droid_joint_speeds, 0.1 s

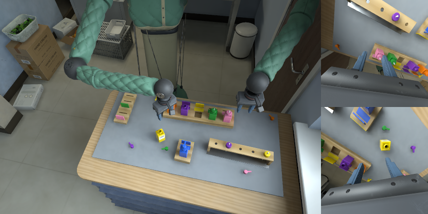R joints 63 21 -74 98 -115 98 33, 736 65 197, 0 0 -100, 62 -79 0, 62. L joints 101 64 -118 104 90 -70 -144, 735 454 228, 0 -1 -100, -5 -100 1, 44. Torso joints 887. Base. Camera 1351 106 1159, -56 -6 -82, -3 100 -5

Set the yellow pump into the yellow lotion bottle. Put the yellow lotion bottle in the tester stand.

[-0.10, 0.05, 0.05, -0.28, -0.08, -0.15, 0.20, 0.43, -0.08, -0.20, 0.00, -0.64, 0.22, 0.10, 1.35, 0.60, -0.009, 0.000, 0.000, 0.00]
